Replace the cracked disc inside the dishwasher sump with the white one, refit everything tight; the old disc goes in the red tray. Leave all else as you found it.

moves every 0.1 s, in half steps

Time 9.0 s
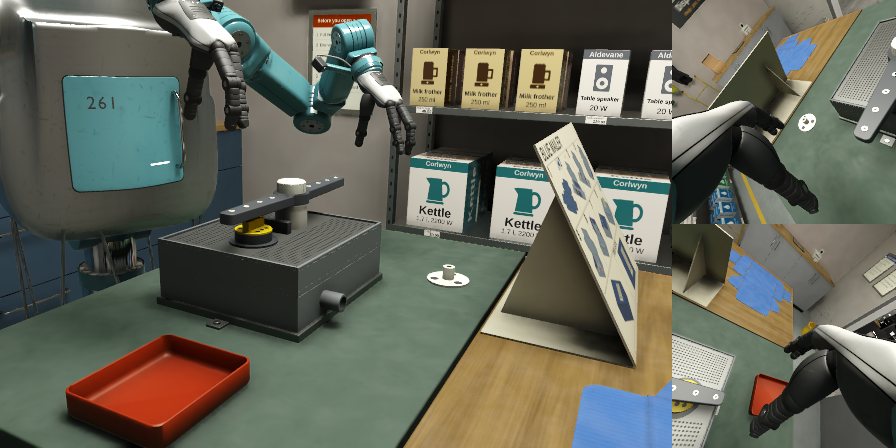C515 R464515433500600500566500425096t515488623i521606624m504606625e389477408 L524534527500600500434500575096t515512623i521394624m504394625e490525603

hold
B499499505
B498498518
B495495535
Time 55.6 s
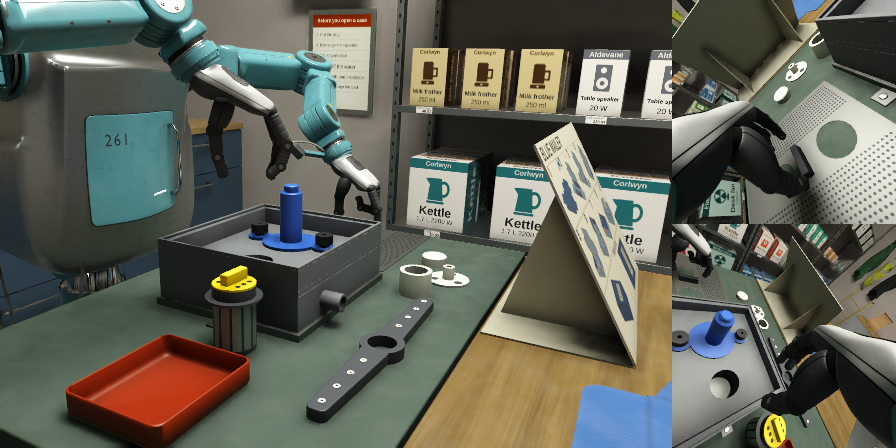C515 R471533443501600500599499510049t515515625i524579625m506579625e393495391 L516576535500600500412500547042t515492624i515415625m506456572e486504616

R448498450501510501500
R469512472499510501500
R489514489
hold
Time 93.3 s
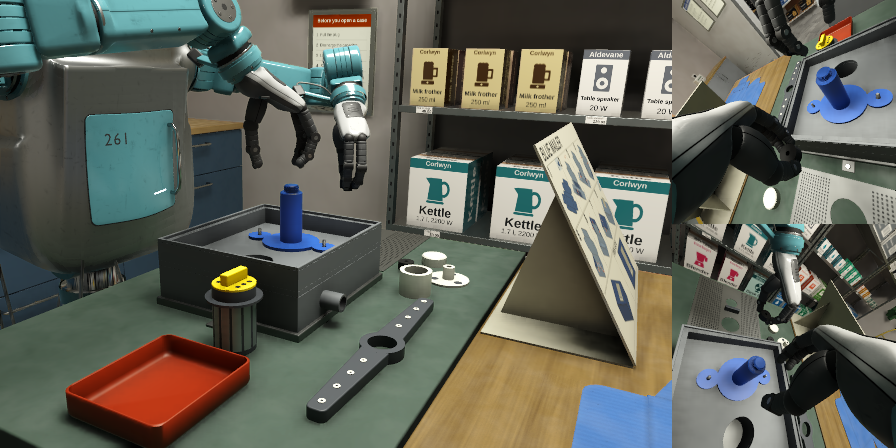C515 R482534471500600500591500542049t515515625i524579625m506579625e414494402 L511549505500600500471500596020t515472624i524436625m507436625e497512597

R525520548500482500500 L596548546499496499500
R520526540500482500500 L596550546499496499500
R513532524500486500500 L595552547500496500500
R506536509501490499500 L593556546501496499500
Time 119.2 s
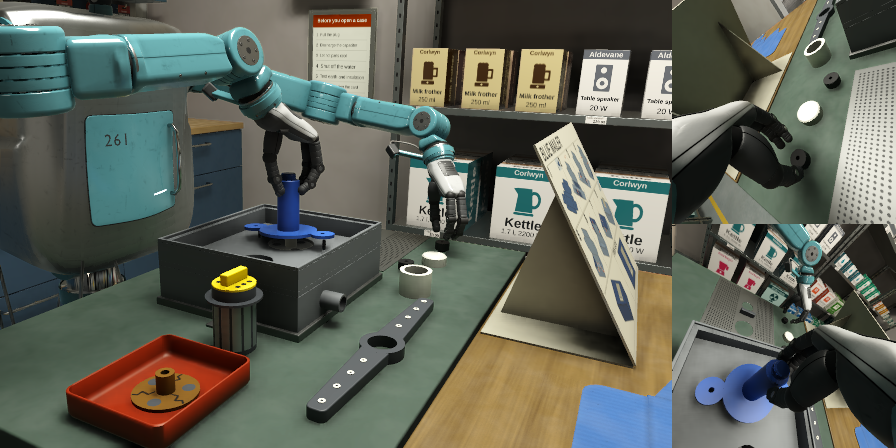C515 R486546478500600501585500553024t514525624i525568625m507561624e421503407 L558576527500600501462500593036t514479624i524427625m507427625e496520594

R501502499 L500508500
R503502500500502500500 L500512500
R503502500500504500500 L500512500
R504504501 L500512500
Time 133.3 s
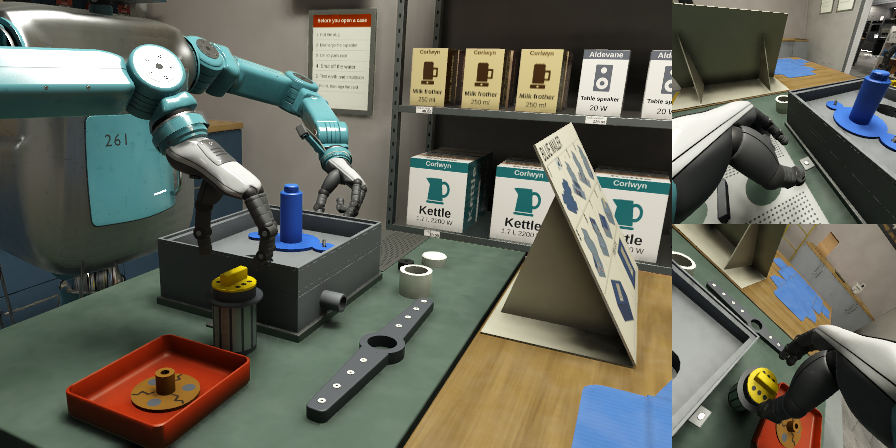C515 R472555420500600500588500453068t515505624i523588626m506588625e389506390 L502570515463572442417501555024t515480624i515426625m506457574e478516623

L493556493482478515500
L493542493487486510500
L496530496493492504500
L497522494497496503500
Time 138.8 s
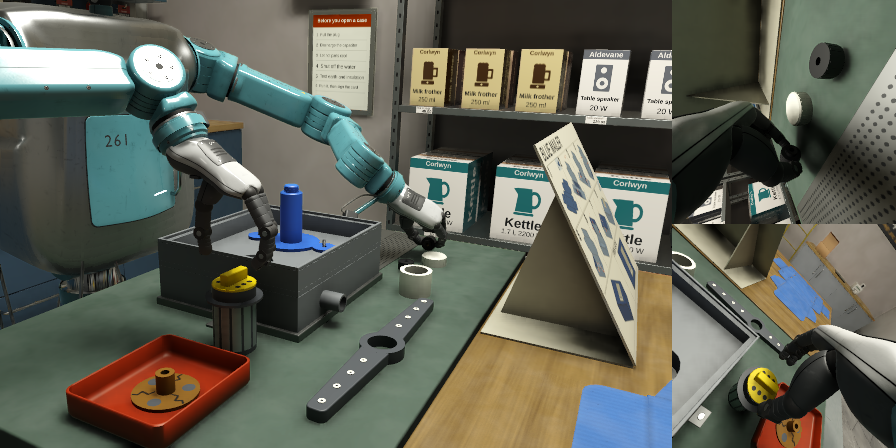C515 R472555420500600500588500453068t515505624i523588626m506588625e389506390 L550581522530576557412500547013t516473624i515435625m507455566e498528576

hold
L500502500
L500506500
L500510500
L500508500t500497500i501503500
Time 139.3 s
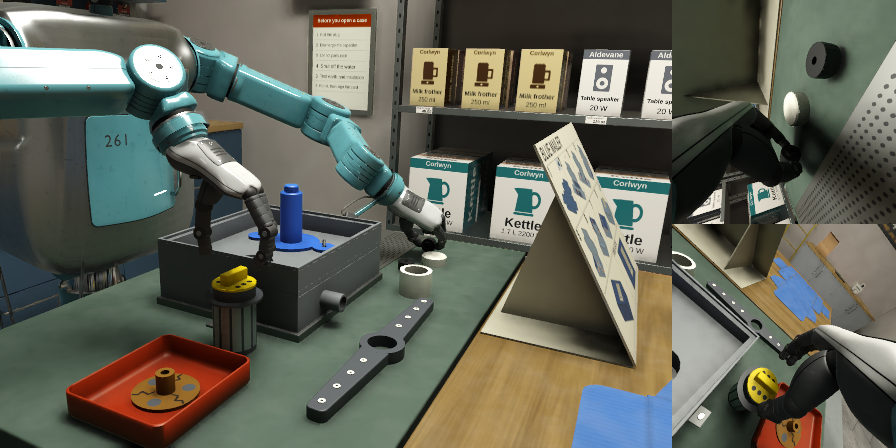C515 R472555420500600500588500453068t515505624i523588626m506588625e389506390 L550582522530577557412500547013t516473624i515435625m507455566e497529576

Lt500499500i500501500
Lt500501500i500499500
Lt500501500
L500500500497500500500t500502500i500498500
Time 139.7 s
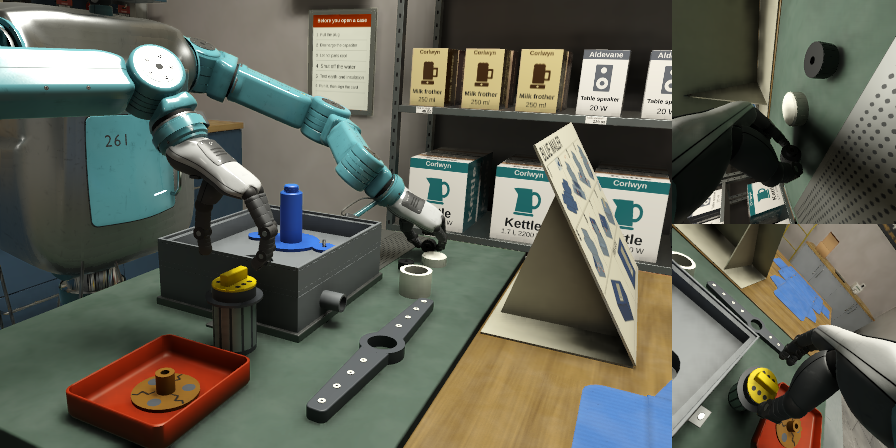C515 R472555420500600500588500453068t515505624i523588626m506588625e389506390 L550583522530577557412500547015t516474624i515433625m507455566e497529576

L501498501490500504500t500503500i500498500
L501498504483500508500i500497500
L503498506474500514500i500497500m500501504e498488535
L503498506469500517500t500501500m500500506
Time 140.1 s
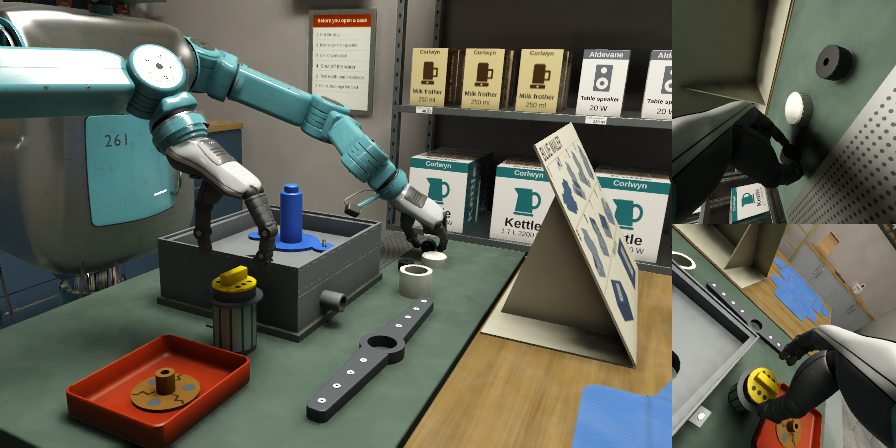C515 R472555420500600500588500453068t515505624i523588626m506588625e389506390 L550583523524586546412500547019t515477624i515430625m507456568e497528581

L503496506466500517500t500501500i500498500m500500506
L503498506466500520500m500500504
L504496507466500520500
L504498507465500518500m499500502
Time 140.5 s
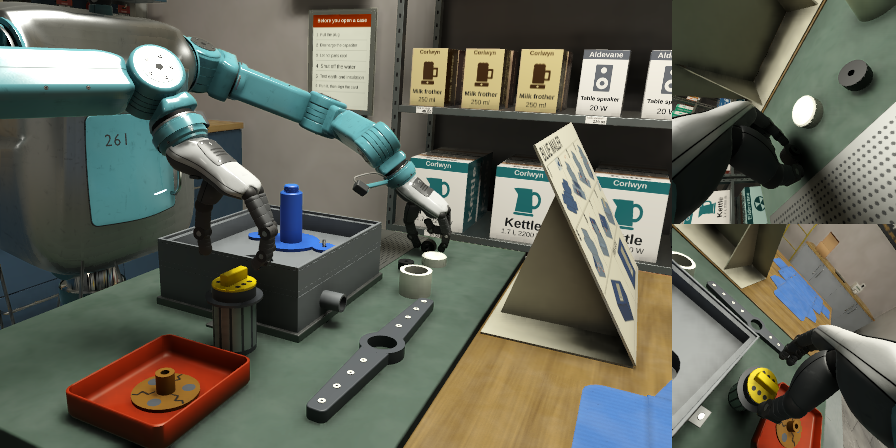C515 R472555420500600500588500453068t515505624i523588626m506588625e389506390 L551582523513596526412499547020t515478624i515428625m507456573e496526590

L504498507465500518500
L504500507465500518500m500500501
L504500507466500517500
L501500507466500517500
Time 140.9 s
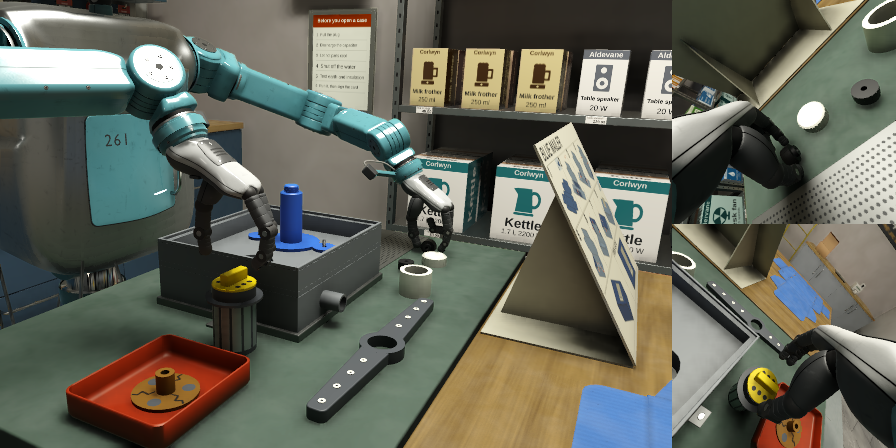C515 R472555420500600500588500453068t515505624i523588626m506588625e389506390 L551582523499600499412500547020t515478624i515428625m506456574e493526597

L503500506466500520500
L504502507466500520500e490494524
L504502507465500518500e491496523
L504502507465500518500
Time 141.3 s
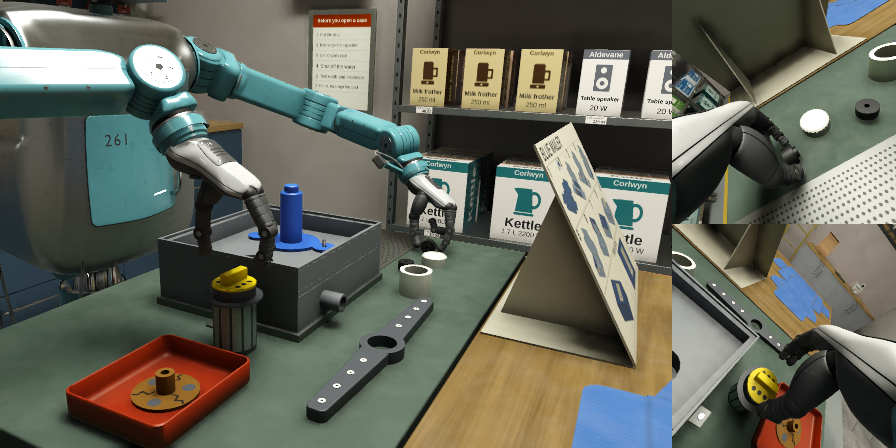C515 R472555420500600500588500453068t515505624i523588626m506588625e389506390 L551582524486596474412500547020t515478624i515428625m506456574e491525603

L503504506465500518500
L503504506465500518500
L501504504466500520500
L501504504466500520500
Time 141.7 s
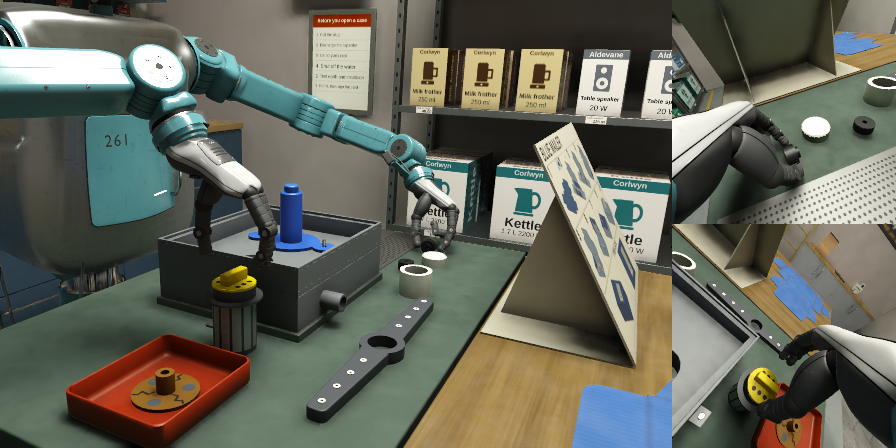C515 R472555420500600500589500453068t515505624i523588626m506588625e389506390 L551583524474584452412500547020t515478624i515428625m506456574e489528604

L501504504466500517500
L503504506466500517500
L501504504470500515500
L501504501476500513500
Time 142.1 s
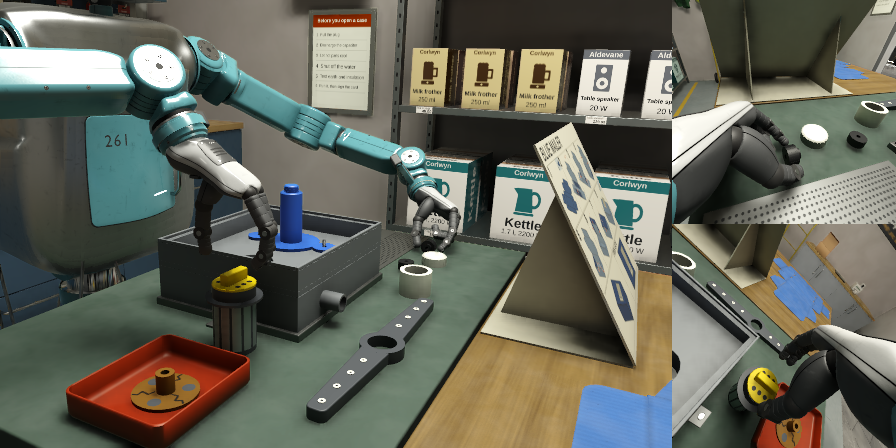C515 R472555420500600500588500453068t515505624i523588626m506588625e389506390 L551583525465568435412500547020t515478624i515428625m506456574e486535602

L500502500487500507500
hold
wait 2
Lt500496500i500505500
hold
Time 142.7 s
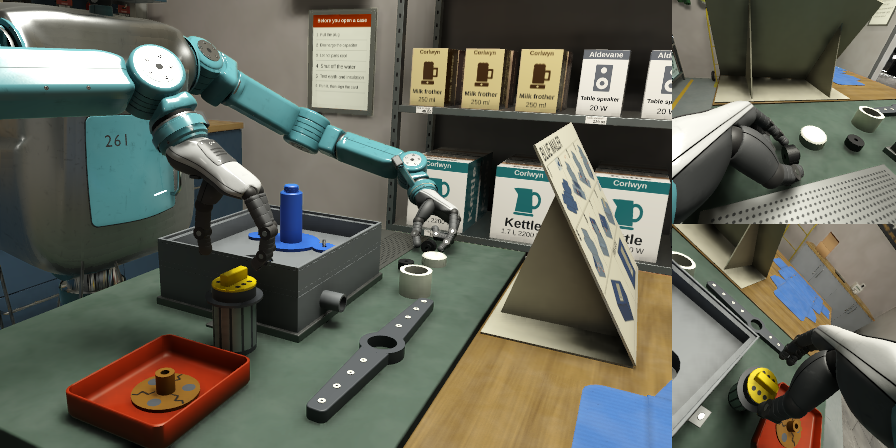C515 R472555420500600500588500453068t515505624i523588626m506588625e389506390 L551583524464564433412500547019t515477624i515429625m506456574e486537601

Lt500496500i500505500
L499502499t500497500i500505500
Lt500497500i500505500
Lt499500500i500502500
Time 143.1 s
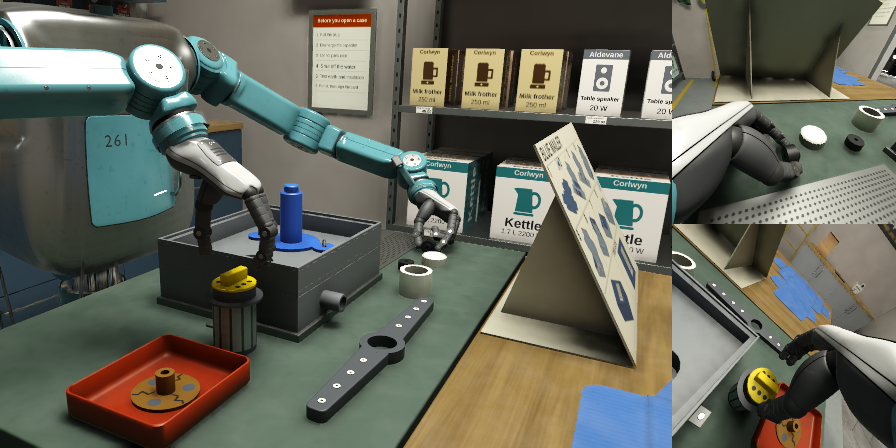C515 R472555420500600500588500453068t515505624i523588626m506588625e389506390 L551583524464565433412500547013t516474624i515434626m506456574e486537601

L500500500t500495499i501505498m500500499
Lt500491498i501509497m500500497
Lt501489497i501510497
Lt501488497i501510497m500500497
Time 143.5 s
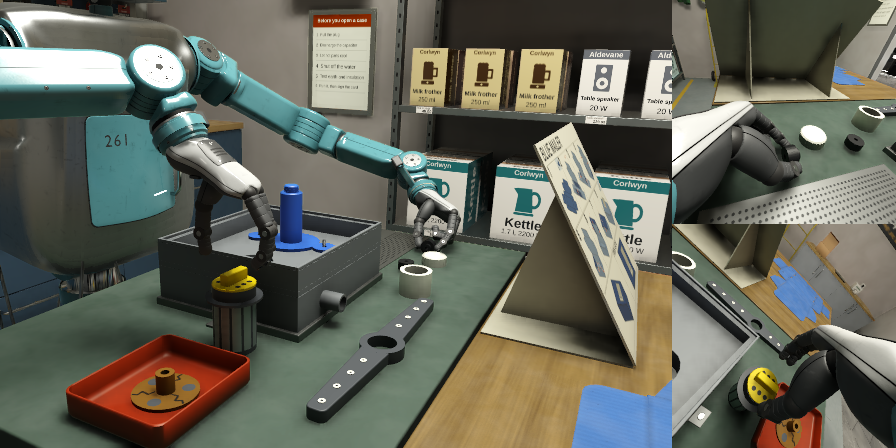C515 R472555420500600500588500453068t515505624i523588626m506588625e389506390 L551583524464565433412500547012t515473624i515435625m507456572e486537601

Lm500500497
Li502511497m500500497
Lm500500497
hold
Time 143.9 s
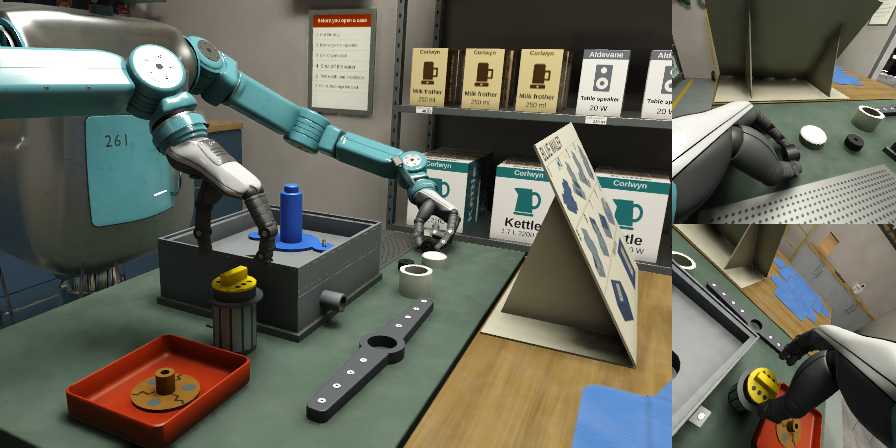C515 R472555420500600500588500453068t515505624i523588626m506588625e389506390 L551583524464565433412500547012t515472624i516435625m507456568e486537601

L500496500503500497500m500500497
L499492499513500493500
L499488496523500489500m500500497
L497488494530500485500
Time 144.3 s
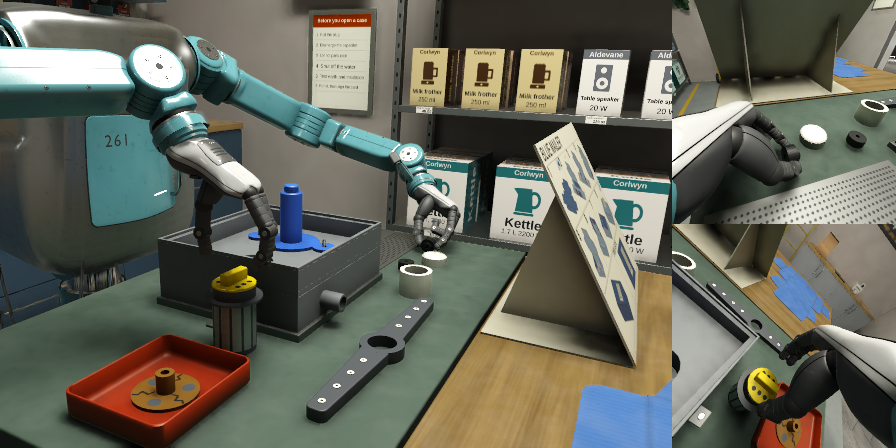C515 R472555420500600500588500453068t515505624i523588626m506588625e389506390 L551582524468573440412500547012t515472624i516435625m507456564e487534603

L499488496533500482500
L497492497535500482500m500499498
L496494496535500482500e514460503
L496496493535500482500
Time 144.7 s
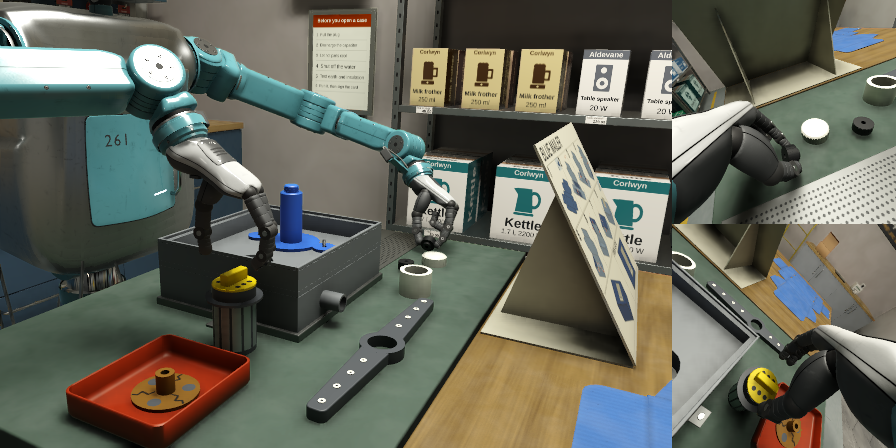C515 R472555420500600500588500453068t515505624i523588626m506588625e389506390 L551581524479589461412500547012t515472624i516435625m507455562e489526605

L497496494535500482500
L497496494535500482500
L499494493534500480500
L499496493534500480500
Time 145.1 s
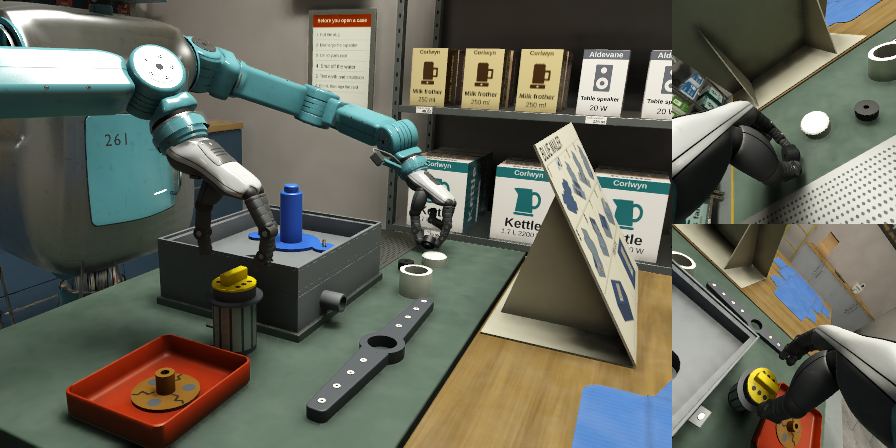C515 R472555420500600500588500453068t515505624i523588626m506588625e389506390 L551580523490598481412500547012t515472624i516435625m507455562e492523603

L497498494535500482500
L497500494535500482500
L496502493535500482500
L497502494535500482500
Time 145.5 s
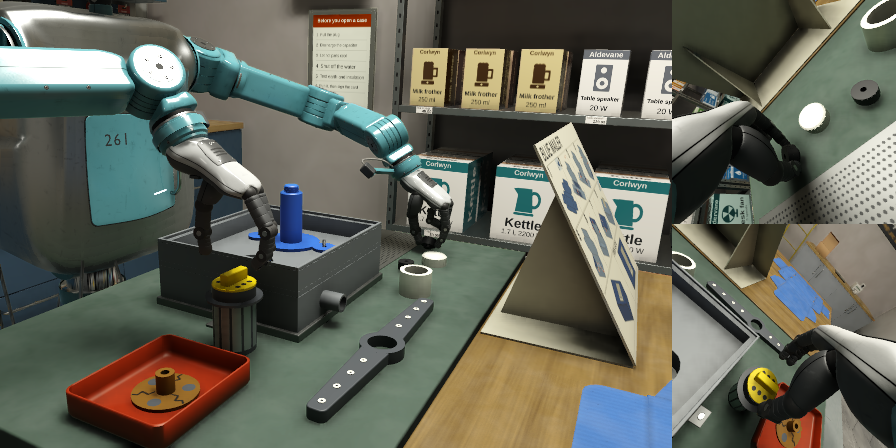C515 R472555420500600500588500453068t515505624i523588626m506588625e389506390 L551581523505599509412500547012t515472624i516435625m507455562e494523597

L497502494534500480500
L496504493534500480500
L497504492535500482500
L497504492535500482500e514500452
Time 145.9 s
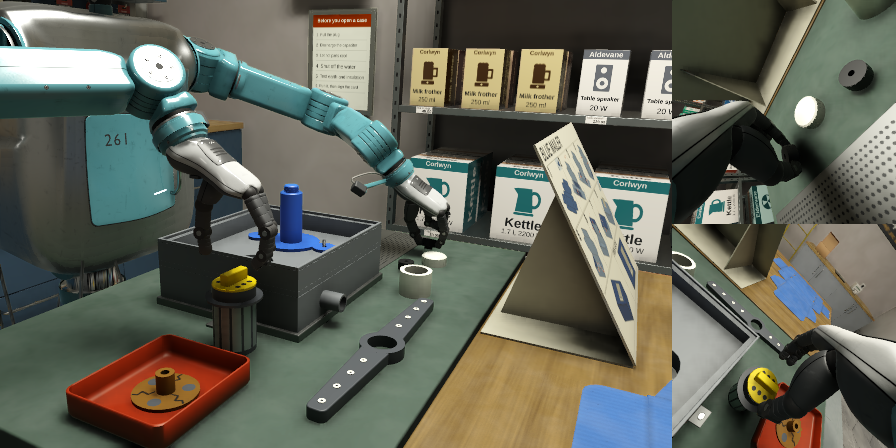C515 R472555420500600500588500453068t515505624i523588626m506588625e389506390 L551581523518593533412500547012t515472624i516435625m507455562e497524588

L496506493534500483500
L497506494534500483500
L497506497530500485500
L499506496521500487500
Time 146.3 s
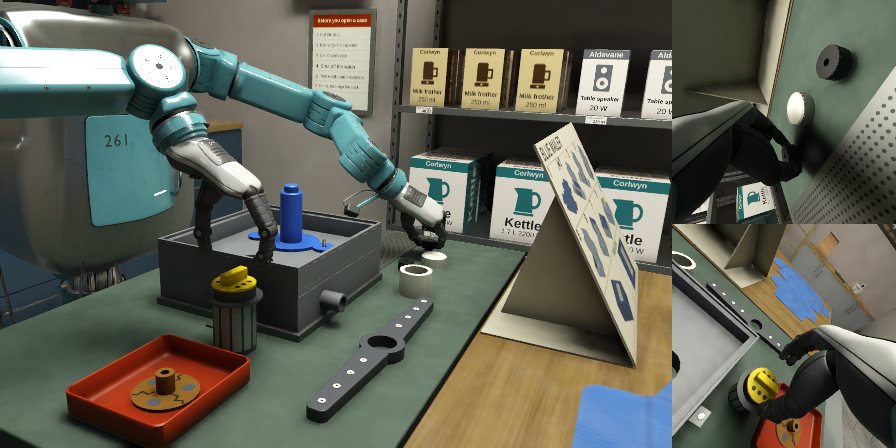C515 R472555420500600500588500453068t515505624i523588626m506588625e389506390 L550582523528580552412500547012t515472624i516435625m507455562e498525579

L497508497513500493500
L499510499508500497500
L499508499506500497500
L500504500
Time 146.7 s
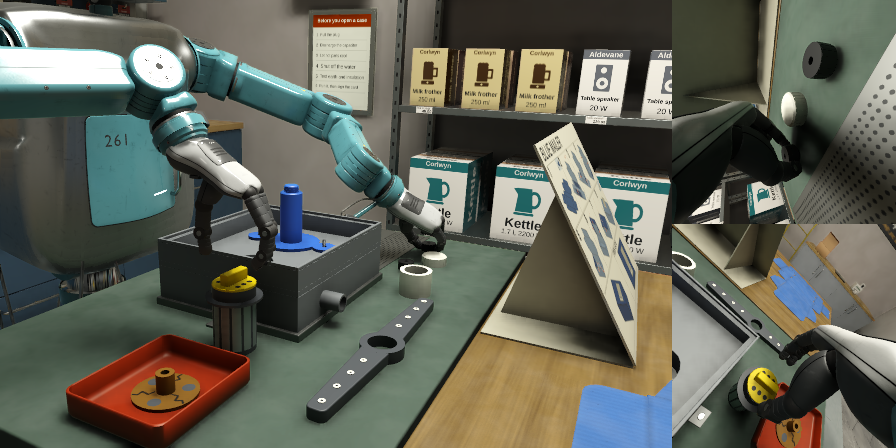C515 R472555420500600500588500453068t515505624i523588626m506588625e389506390 L550583522530576557412500547012t515472624i516435625m507455562e498527576

L500502500500500500500
hold
hold
Lt502492498i501508498
Lt500497499i500503499
